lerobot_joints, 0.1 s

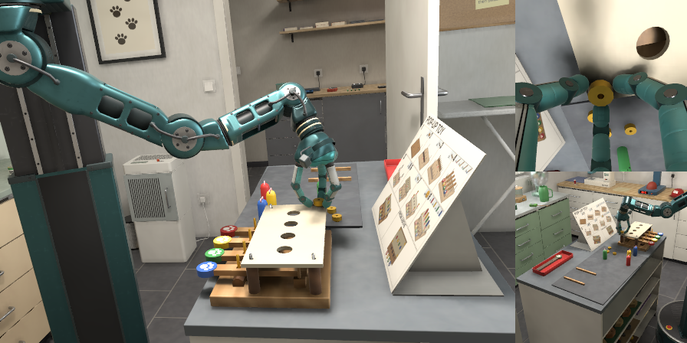R joints -88 50 58 -36 -90 -118, 162 566 112, 0 -1 -100, -94 -35 1, 28, tips 0 -23 152, 20 11 152, -18 11 152. Torso joints 679. Base. Camera 1018 177 466, -92 27 -28, 30 95 -10
{"j1.pos": -88.3, "j2.pos": 49.6, "j3.pos": 57.9, "j4.pos": -36.4, "j5.pos": -90.2, "j6.pos": -118.0, "grip.pos": 19, "thumb_x.pos": 0.0, "thumb_y.pos": -23.2, "thumb_z.pos": 151.9, "index_x.pos": 19.6, "index_y.pos": 11.3, "index_z.pos": 152.5, "middle_x.pos": -18.3, "middle_y.pos": 10.6, "middle_z.pos": 152.3, "t1.pos": 678.7, "forward.pos": 0.0, "left.pos": 0.0, "turn_left.pos": 0.0}

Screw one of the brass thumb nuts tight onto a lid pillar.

{"j1.pos": -85.7, "j2.pos": 43.4, "j3.pos": 70.4, "j4.pos": -22.0, "j5.pos": -80.5, "j6.pos": -147.9, "grip.pos": 13, "thumb_x.pos": 0.0, "thumb_y.pos": -18.8, "thumb_z.pos": 152.8, "index_x.pos": 15.2, "index_y.pos": 8.1, "index_z.pos": 152.5, "middle_x.pos": -15.0, "middle_y.pos": 8.4, "middle_z.pos": 152.3, "t1.pos": 678.7, "forward.pos": 0.0, "left.pos": 0.0, "turn_left.pos": 0.0}
